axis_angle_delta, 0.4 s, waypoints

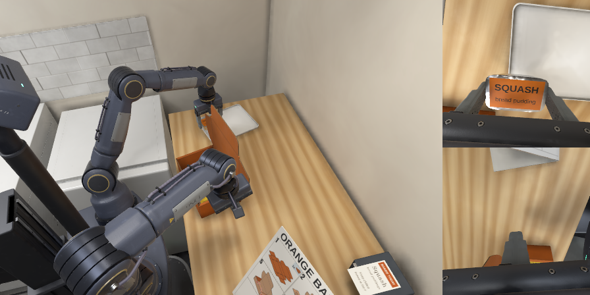R 404 -172 202, 21 1 -98, -98 0 -21, 0. L 535 335 97, 1 1 -100, 100 4 1, 87. Base. Camera 209 -588 933, 26 65 -72, 90 -43 -6

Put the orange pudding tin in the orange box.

right position: 0.0 0.0 0.0; rotation: 0.91 -0.41 -0.09 0.1
left position: -12.2 -0.5 2.8; rotation: -0.10 0.38 -0.92 0.7; gripper: 8.5
base: 0.0 0.0 0.0
